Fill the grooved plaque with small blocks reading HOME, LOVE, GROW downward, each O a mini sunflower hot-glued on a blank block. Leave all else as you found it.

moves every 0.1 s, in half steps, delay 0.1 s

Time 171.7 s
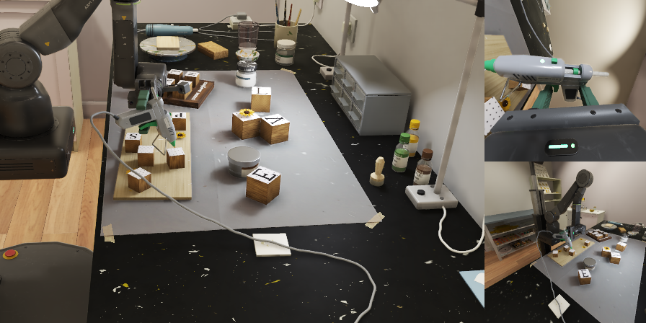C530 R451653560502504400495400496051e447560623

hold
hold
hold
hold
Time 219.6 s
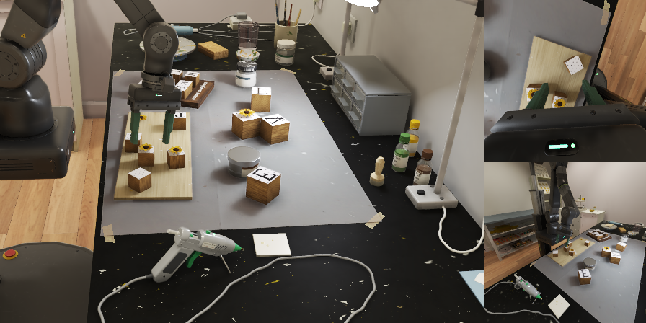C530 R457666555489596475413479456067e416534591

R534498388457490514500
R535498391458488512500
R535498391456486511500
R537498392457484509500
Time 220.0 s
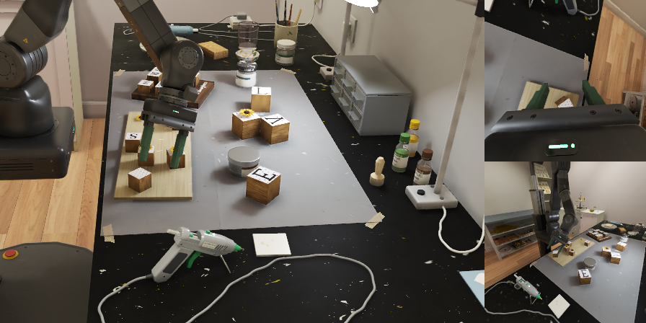C530 R464666531482582446419456461067e429542584

R537496392458484506500
R537496392459482504500
R538498394462478503500
R539504397462476501500
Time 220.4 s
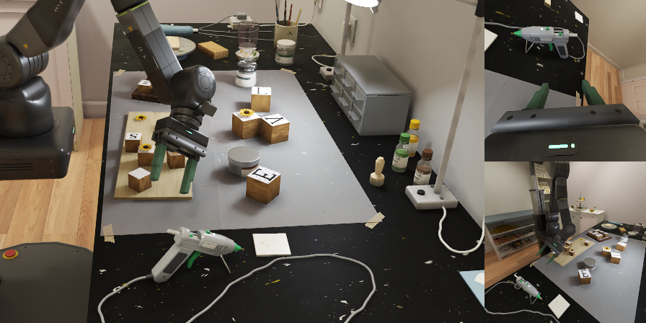C530 R473665507485561422426440468067e439552572

R536514404468476499500
R523534429478484499500
R510550458
R503552479498496499500
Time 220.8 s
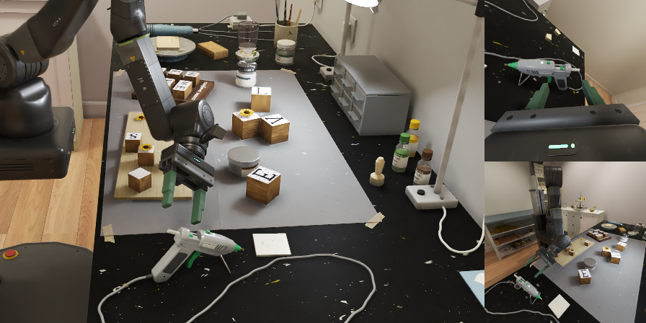C530 R480668487497541409431433472067e444563557

R500540489
R497524497
R498510499
R498502499
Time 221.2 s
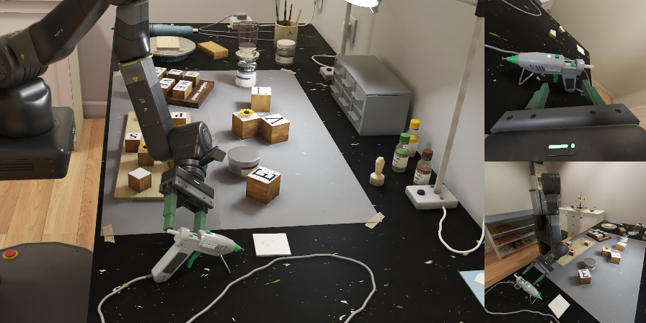C530 R481677484498541409431433471067e448570552

hold
hold
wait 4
R498498504
hold
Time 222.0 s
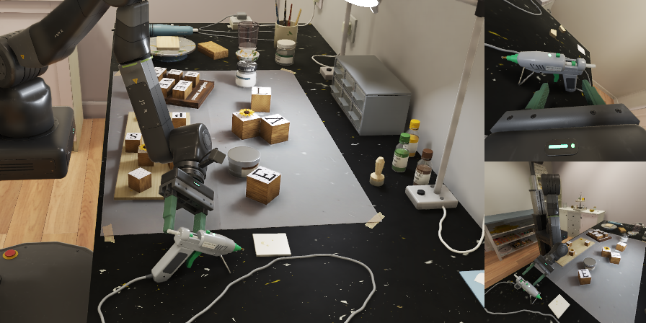C530 R481678484499541409431433471067e448571551

hold
R497496501
hold
R498498499
R498504486498502499500
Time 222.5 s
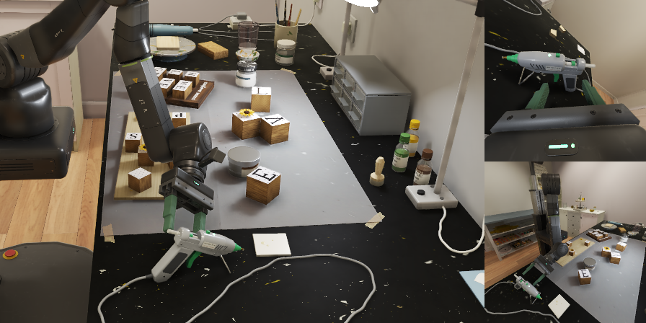C530 R481678484499541409431433471067e448571551

R498510471498504499500
R498512464500504500500
R499512469
R497510472
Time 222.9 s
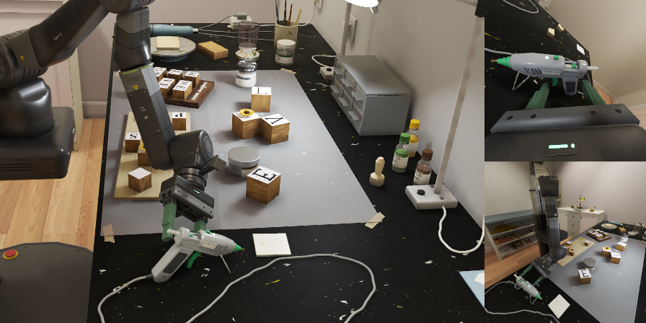C530 R481680478497540409431433473067e448574548

R498510475
R498504486
R497500497
hold
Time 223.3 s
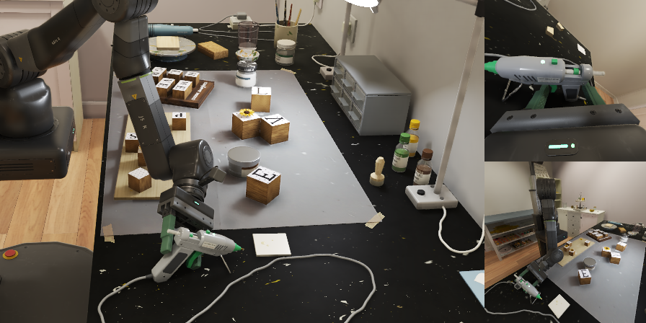C530 R480682473496541409431433473067e447576544

R497498501500500500496
hold
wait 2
R499498502
R499498502498500499496
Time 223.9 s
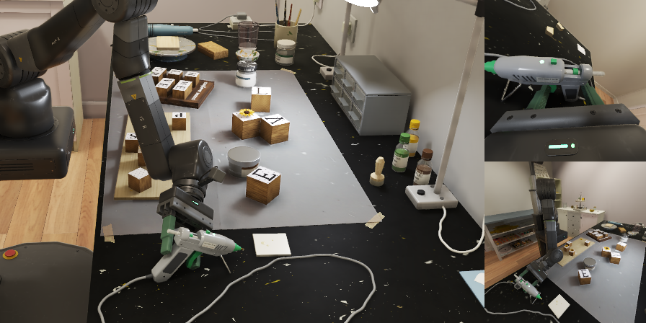C530 R480682473496541409431433473063e447576544

hold
R499498502500500500496
hold
R497498501500500500496
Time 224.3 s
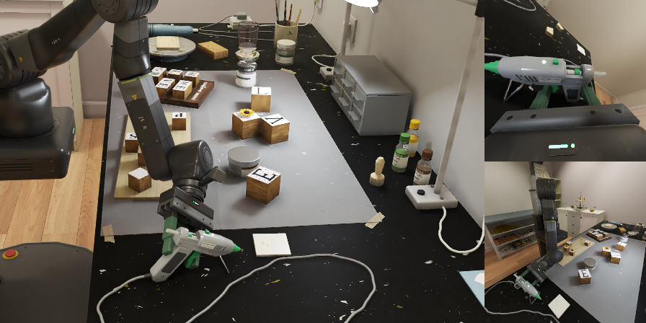C530 R480682473496540408431433473057e448577544

hold
hold
hold
R499498502500500500496
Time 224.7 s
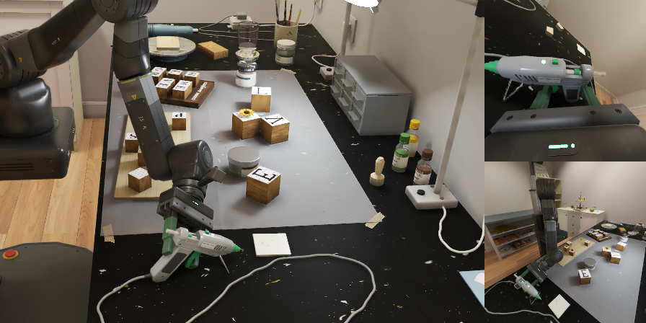C530 R480682473496540409431433473056e447577544

hold
R499498502500500500506
hold
R499494502
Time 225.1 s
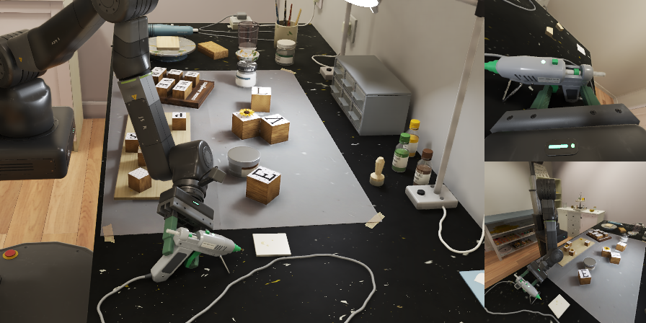C530 R480682473496540408431433473055e448577544

R499476502
R497452501
R497424501
R496406505
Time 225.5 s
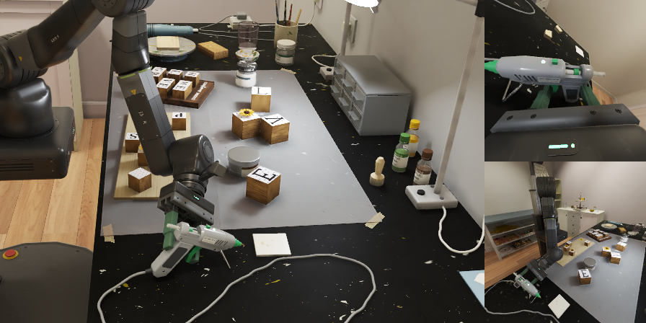C530 R480677473496540409431433473054e446573546

R484410521498502505500
R469428541496504514500
R453450562494506524500
R439466578492510529500
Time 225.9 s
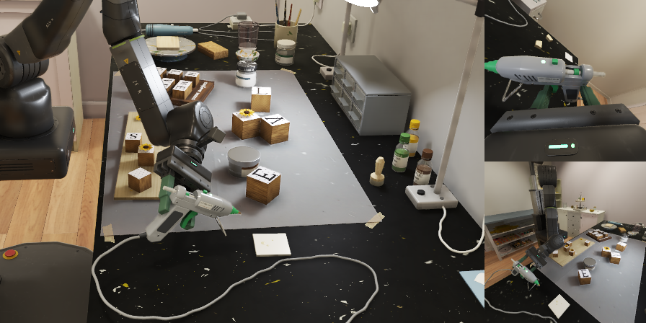C530 R477660477493539408434429475054e439560554

R433474586490510533500
R433474586490510533500
R433474586490510533500
R433474586490512533500
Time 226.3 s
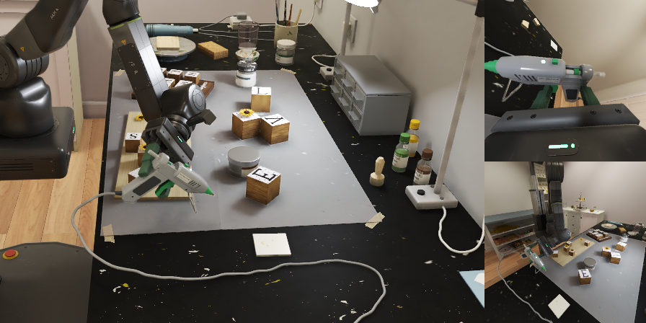C530 R464653495480530407451415483054e439554565

R432474588490512533500
R434474589490510533500
R434474589490510533500
R435476587491510531500
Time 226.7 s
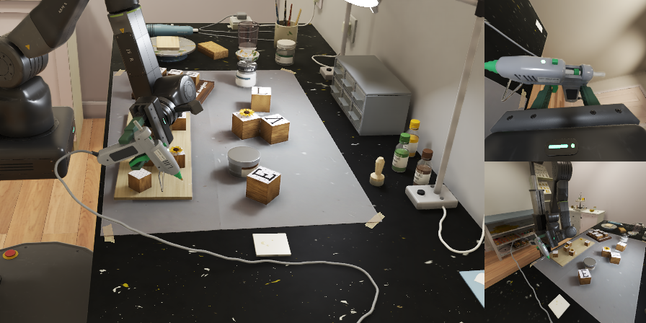C530 R450648514467517407472404492054e441552578

R440484581492510529500
R445494574494510524500
R454506565496506514500
R460514556
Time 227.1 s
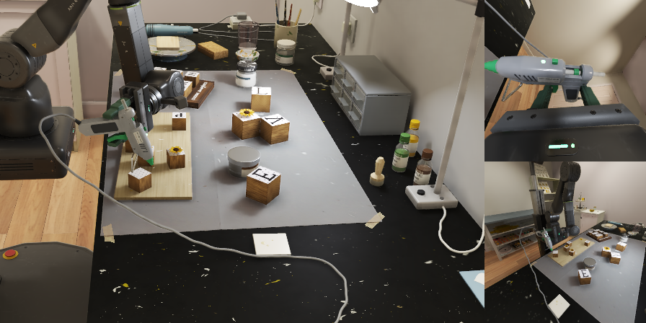C530 R438645531459505409492400498054e445553592

R468516543
R475514531
R485510520
R491506509
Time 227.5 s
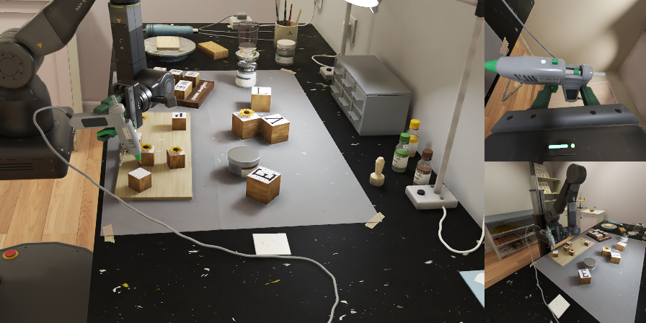C530 R431648541459503409495400499054e447556602

R497502503
hold
hold
hold
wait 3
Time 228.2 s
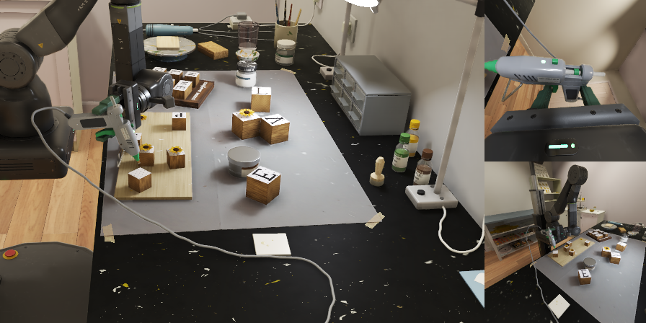C530 R430649542458503409495400499054e448557603

hold
R498500499
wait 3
R494510499
R493522497503500499500
R495518498503500497500
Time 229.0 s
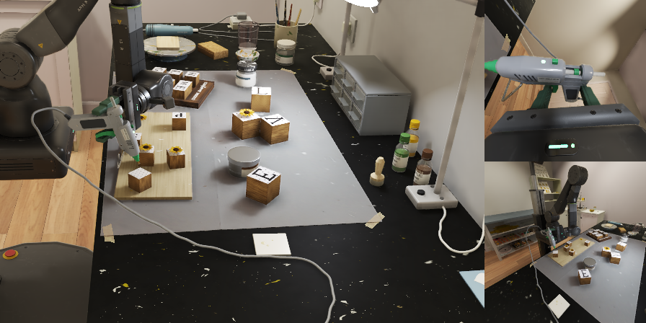C530 R430650542458503409494400499054e449558603

R496508500
R497502501
hold
hold
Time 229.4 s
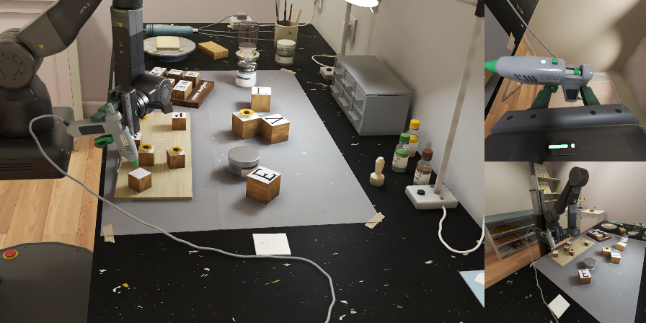C530 R429653542458505409493400498054e451559603

hold
hold
R498498499500500500490
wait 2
R497498501498500499490
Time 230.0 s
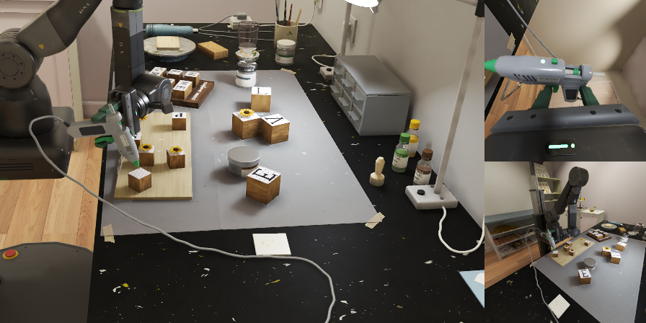C530 R429653542458505409493400497052e451559603

R497500501498500499490
R497500501500500500490
hold
hold
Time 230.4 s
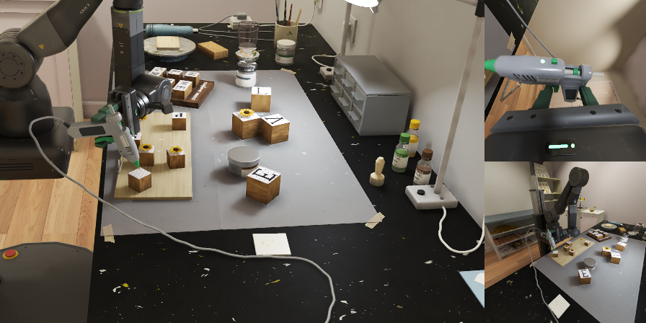C530 R429653542459505409493400498051e451560603

hold
hold
hold
R498498499500500500507
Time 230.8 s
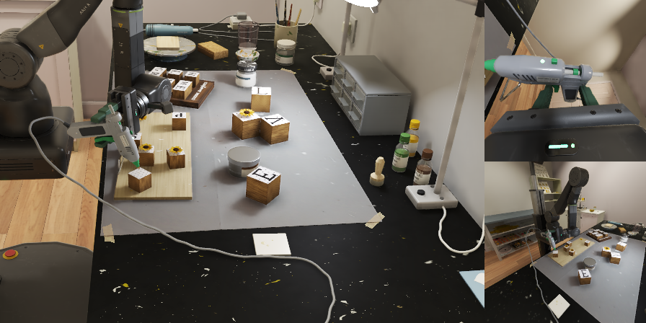C530 R429653542459505409493400498051e451560603

hold
hold
R497498501498500499507
hold
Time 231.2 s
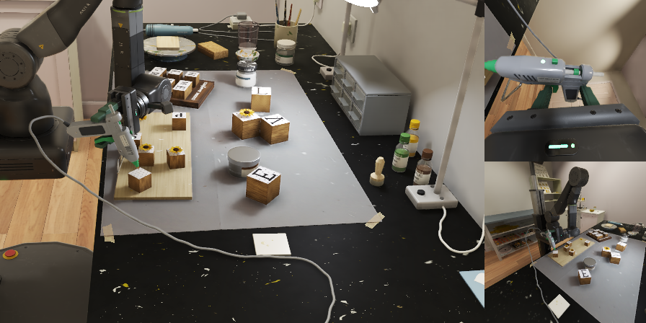C530 R429653542459505409494400498054e451560603

R497498501500500500507
hold
hold
R498500499500500500490
hold
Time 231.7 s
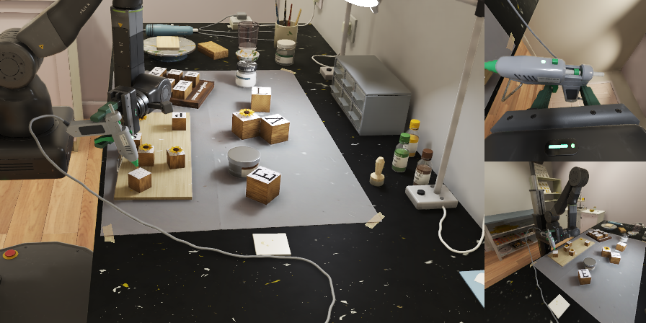C530 R429653542459505409494400498054e451560603

hold
R499498502500500500490
R499498502500500500490
R497498501498500499490
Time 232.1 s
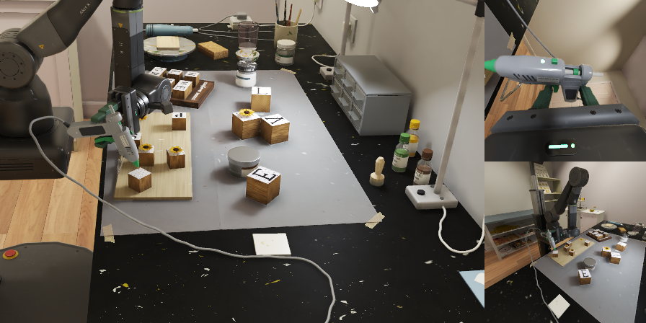C530 R429653542459505409494400497052e451560603

hold
R498498499
hold
hold
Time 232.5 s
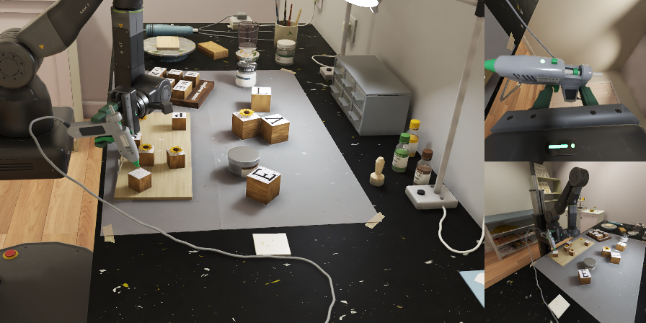C530 R429653542459504409494400498051e451560603

hold
R497498501501500498507
hold
hold
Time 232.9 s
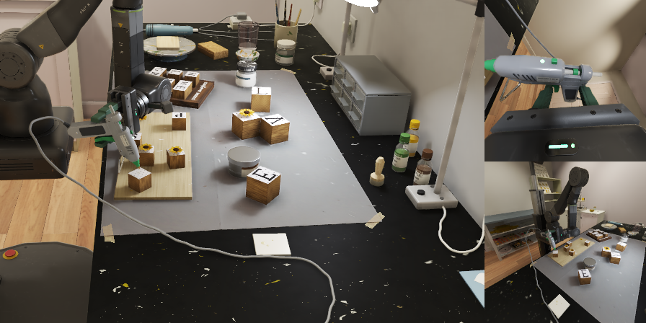C530 R429653542459505409493400498051e451560603

hold
R498500499500500500507
hold
hold
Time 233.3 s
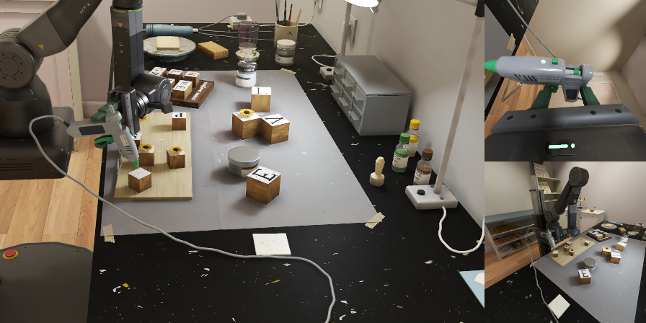C530 R429653542459505409493400497054e451559603

R497498501500500500507
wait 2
R498498499498502499490
hold
R498498499500500500500
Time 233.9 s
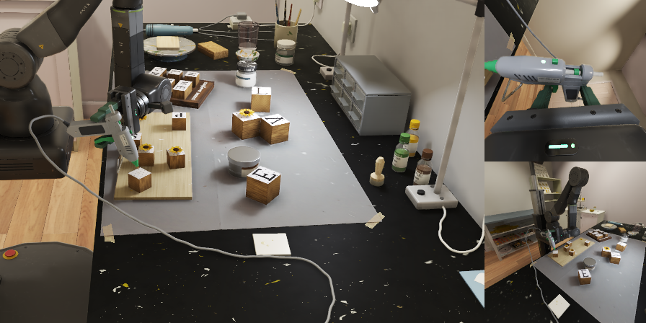C530 R429653542458505409493400498054e451560603

hold
R497498501500500500490
R499500502500500500490
R499500502500500500490
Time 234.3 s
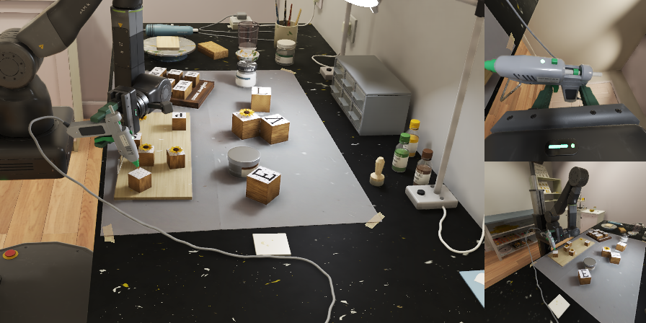C530 R429653542458505409493400498051e451559603

hold
hold
R498498499
hold
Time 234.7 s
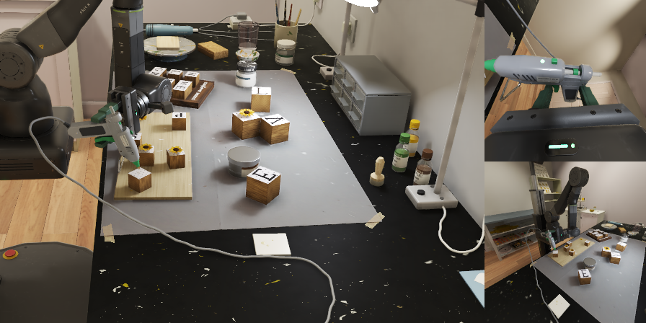C530 R429653542458505409494400497051e451560603

hold
hold
R497498501498500499507
hold
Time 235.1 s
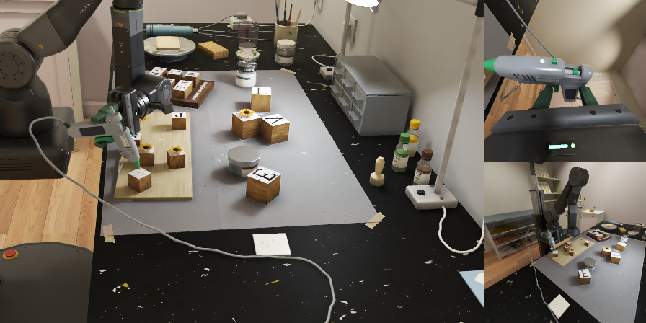C530 R429653542458505409493400498050e451560603

R498498499500500500500
hold
R497498501500500500507
hold
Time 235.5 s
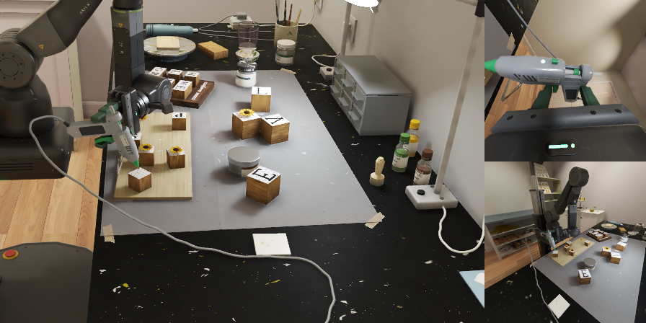C530 R429653542459505409494400498054e451560603

R497498501500500500507
hold
R498500499
hold
R498498499500500500490
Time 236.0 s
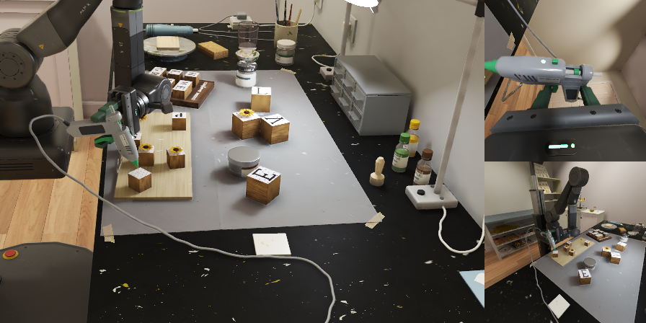C530 R429653542459505409494400497054e451560603

hold
R497498501
hold
hold
